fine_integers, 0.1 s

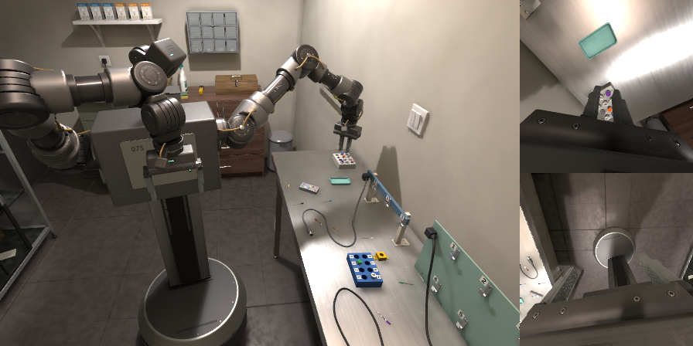R 315 32 307, 0 0 -100, 0 -100 0, 110. L -41 783 131, -1 1 -100, -85 -53 0, 21. Base. Camera 955 54 757, -80 26 -55, 30 95 1
31500,3248,30654,31408,-15,0,11000,-4079,78276,13066,-27428,15200,145,2141,0,0,0

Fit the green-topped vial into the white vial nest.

31493,3300,30660,31415,-13,0,11000,598,74855,13503,-27458,15220,55,2141,0,-3,-1
